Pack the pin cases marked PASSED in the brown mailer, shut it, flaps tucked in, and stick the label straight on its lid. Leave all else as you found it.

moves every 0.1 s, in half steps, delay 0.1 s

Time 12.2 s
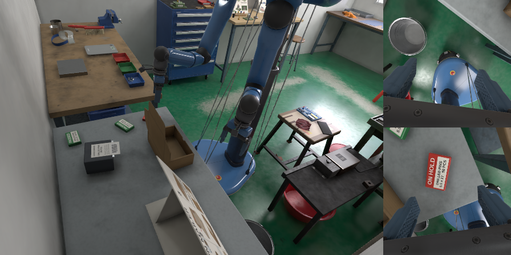C540 R472678517492599489483509598094e531639578 L565683438491600497423496564094e596647512

hold
R487496498501502502500
R468488494501506506500
R444480490503512512500
R424474488505516516500
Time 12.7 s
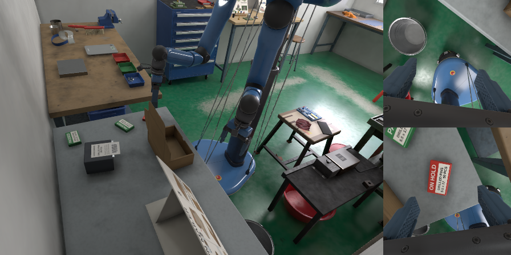C540 R465676516487599491487507599094e528637576 L565683438491600497423496564094e596647512

R411468484504520518500
R402466483504522521500
R400464482506522522500
R398462483506522522500
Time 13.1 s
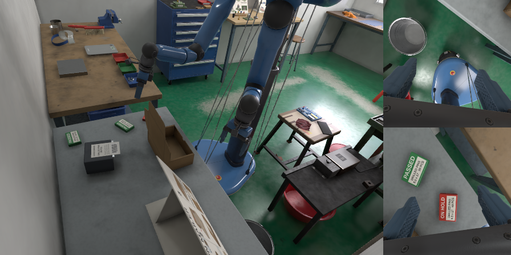C540 R444668512472596498502502600094e517629567 L565683438491600497423496564094e596647512

R398462483505522523500
R398462483505520523500
R403462484505520523500
R413466485505518520500
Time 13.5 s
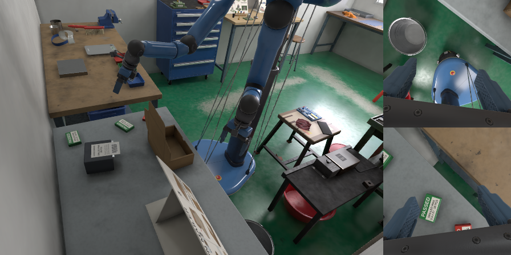C540 R422660508457590508518500598094e506614557 L565683438491600497423496564094e596647512

R433474487502514515500
R452480490502510511500
R472488496502506508500
hold
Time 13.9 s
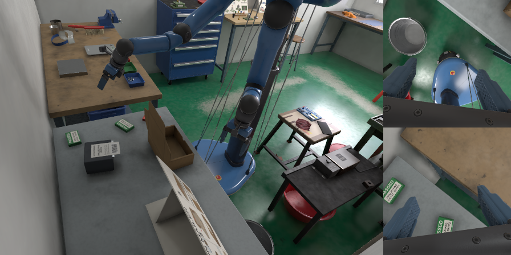C540 R410656506450586514526500596094e498601551 L565683437492600497423496564094e596647512

R500498500
hold
hold
R501500502
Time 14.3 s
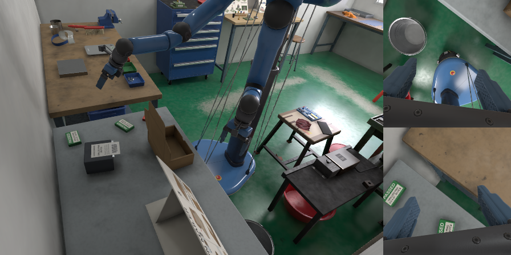C540 R410656506450585514526500596094e498601551 L565683438491600497423496564094e596647512

R500500507500502500500 B501500502
R499500514 B502500505
R501500521500504500500 B503500507
R500502528 B504501509
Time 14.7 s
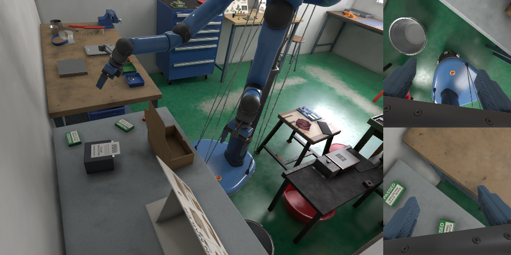C540 R410656506450585514527500596094e498604552 L566683437492600496422496563094e596647511

R499500533500504500500 B505501511
R502500538500506500500 B506501513
R502500543500506500500 B507501515
R502500549500506500500 B507501516
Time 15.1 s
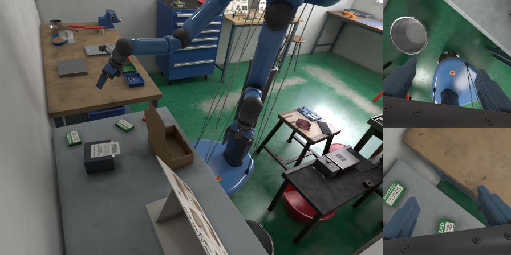C540 R410656506450585514527500596094e498611552 L568683435492600496420496560094e596647510

R502500554500508500500 B507501518
R503500557500508500500 B508501520
R502500562500508500500 B509501521
R502500564502510499500 B510501521
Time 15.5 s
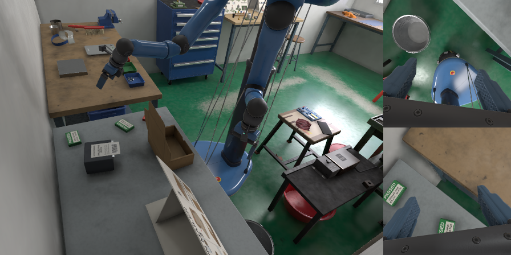C540 R410656506450585513526501596094e498619552 L573683432492600496417496555094e596647509

R502500565502510499500 B510502522
R501500565500510500500 B510502523
R502500566500510500500 B510501523
R504500569503510501500 B510501523
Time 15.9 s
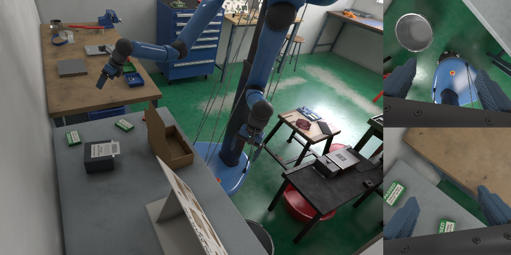C540 R410656506450586513527501596094e496625551 L578683428492600495413496549094e595647507

R503500569502508499500 B510502523
R503500567500508500500 B510502523
R501500565500510500500 B510501522
R501500563500510500500 B509501521
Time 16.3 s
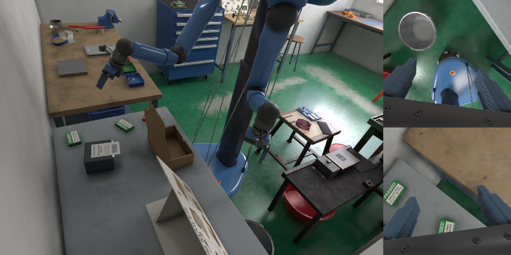C540 R410656506450585513527500596094e495631550 L583683425493600495410496543094e595647505

R502500560500508500500 B509501521
R504500557502508499500 B509501520
R502498551502508499500 B508501518
R502500547500506500500 B507501516
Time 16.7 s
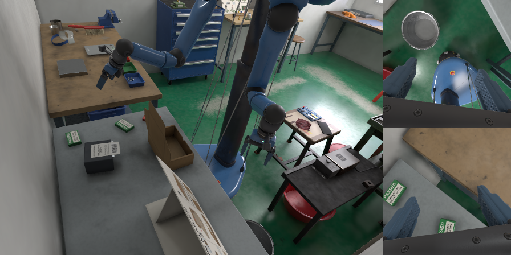C540 R410656505450586514527500596094e494634548 L588683423493600494407496537094e595647503

R502500543500506500500 B506501514
R501500539500506500500 B505501513
R501498533500504500500 B505501511
R503498526 B504500509
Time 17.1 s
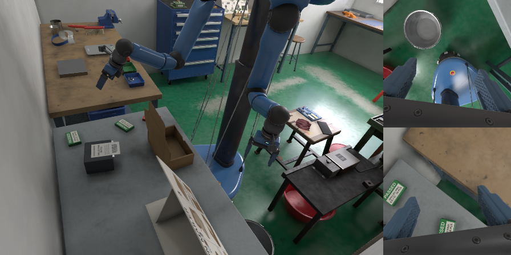C540 R410656505450586513526500597094e494637547 L592683422493600494406496533094e595647502

R500500518500504500500 B503500507
R498500513 B502500504
R501500508 B501501502
hold
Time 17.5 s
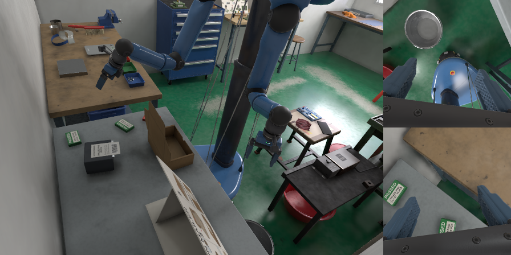C540 R410656505450586513526501596094e494637547 L593683421493600494405496532094e595647502

R501498506 B501500502
R502498510 B501500503
R501500514500502500500 B502500504
R499500518502504500500 B503500506
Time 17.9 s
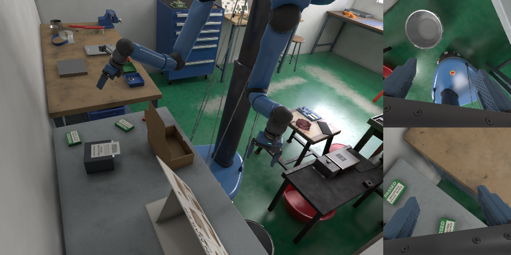C540 R411656505450586513526500597094e494638547 L594683421493600494405496531094e595647501

R498500523 B504500507
R498500525500504500500 B504501509
R501500528 B504501510
R503500532500504500500 B504501511
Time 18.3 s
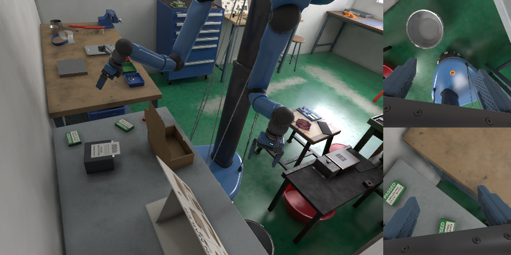C540 R410656505450586513526500597094e494639545 L596683420494600493404496529094e595647501

R504500538500506500500 B505500512
R502498540500506502500 B506500514
R499500542500506500500 B507501514
R499500544500506500500 B507501515
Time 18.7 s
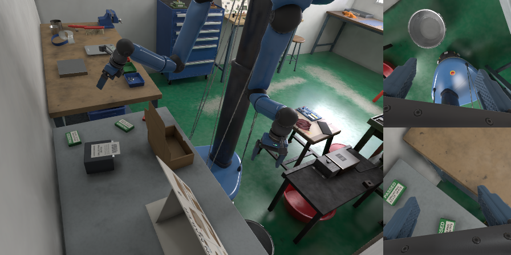C540 R410656505450585513526501596094e494641545 L599683419494600493403496525094e595647500

R503500544502506500500 B507501516
R502500548502506500500 B507501516
R502498550500508500500 B507501516
R502500552500508500500 B507501517
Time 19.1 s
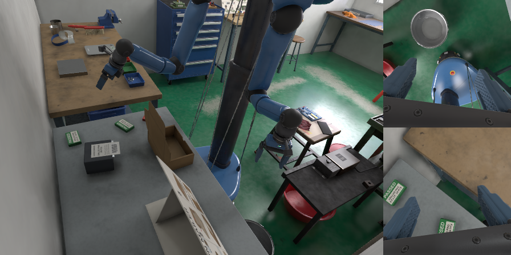C540 R410656505450585514526500596094e494642543 L603683418494600493402496520094e596647498

R501500550500506500500 B507501518
R502500550500506500500 B508501518
R501500550500508500500 B508501517
R503500550500508500500 B508501517
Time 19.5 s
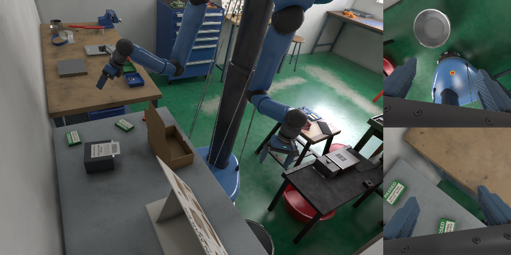C540 R410656505450585513526500597094e495644541 L608683417494600493401496514094e596647497

R502498548500506500500 B507501516
R501500548502506500500 B507501516
R501500546502506500500 B506501516
R502500542500506500500 B506501515
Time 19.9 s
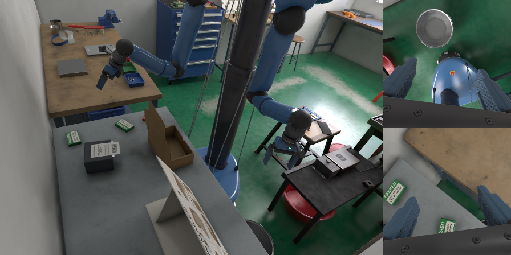C540 R410656505450585513526500597094e496645539 L613683417495600492401496509094e597647496

R502500540500506500500 B506501513
R502498538500506500500 B506501513
R500498534500506500500 B505501512
R500500530 B505501511
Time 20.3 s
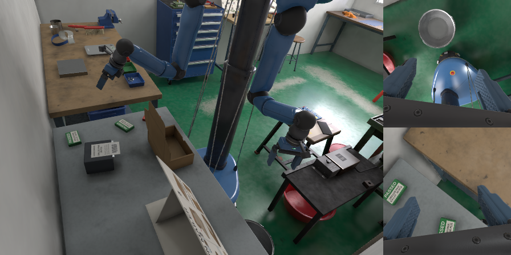C540 R411656505450586513526500597094e496646537 L616683416495600492400496505094e597647495

R501500528502504500500 B504500509
R502500524 B504500508
R500500520500504500500 B503500507
R500500516 B502501506
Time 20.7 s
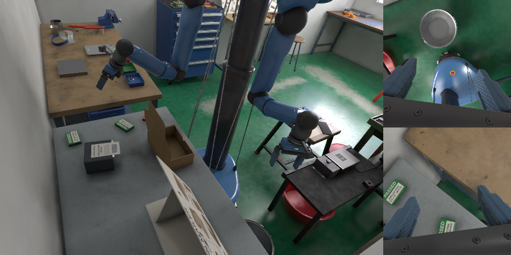C540 R410656505450585514526500597094e497646535 L618683416495600492400496503094e597647494

R501500512 B502500504
R501498506
R500498502
hold
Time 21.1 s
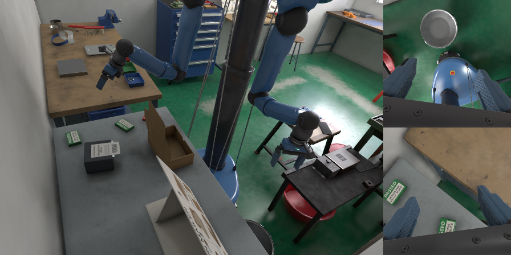C540 R410656505450585513526500597094e497646535 L619683416495600492400496502094e597647494

hold
hold
hold
hold
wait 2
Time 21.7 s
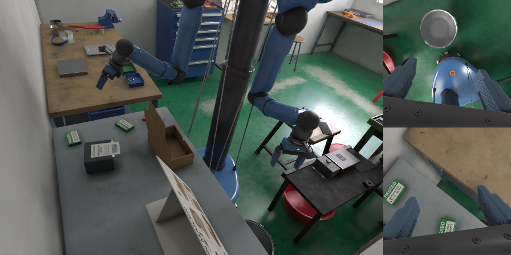C540 R410656505450585513526500597094e497646535 L619683416496600492400496502094e597647494

hold
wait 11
R490502485500508500500
R480504465498516498500
R468504446499522496500
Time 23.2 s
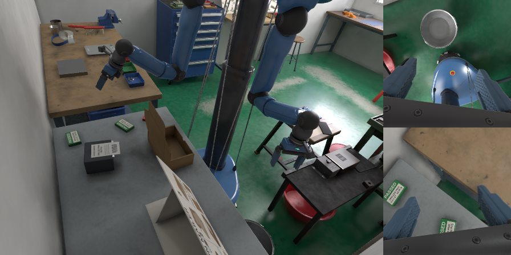C540 R409656502451586515530500595094e493646532 L619683416495600492400496502094e597647494

R460504433498528498500
R453504424498532498500
R452502419496536498500
R452498417496536498500
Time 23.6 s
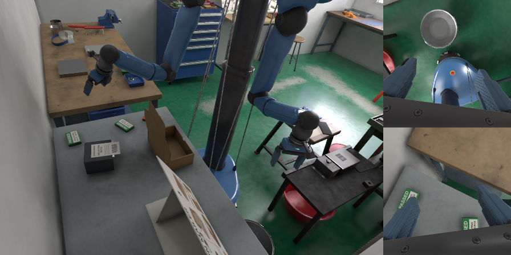C540 R401657489456587524548500588094e482641521 L619683416496600492400496502094e597647494

R452494415497536496500
R452488413495536495500
R456484414495534495500
R461482423496530498500
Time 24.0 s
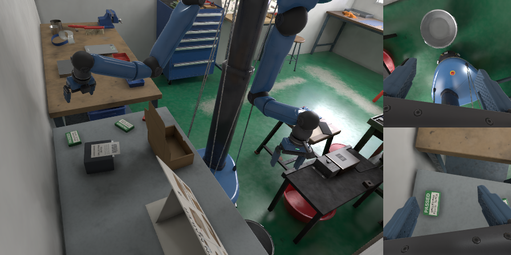C540 R389656468468589533573500568094e462622499 L619683416496600492400496502094e597647494

R468478434496526498500
R476480449498520500500
R484486466498514500500
R492494483
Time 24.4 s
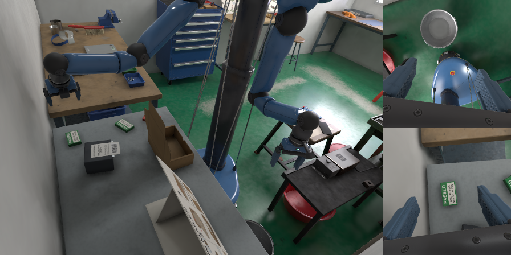C540 R383652454476589538585500553094e453603487 L619683416496600492400496502094e597647494

R497498496498502500500
hold
hold
L500500500
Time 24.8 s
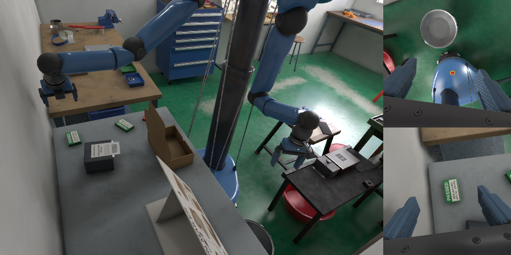C540 R382651453478590538586500552094e452602487 L619683416495600492400496502094e597647494

R500506500e500508500 L500506500e500506500
R500518500e500520500 L500518500e500518500
R500530500e500534500 L500530500e500532500
R500540500e500542500 L500540500e500540500
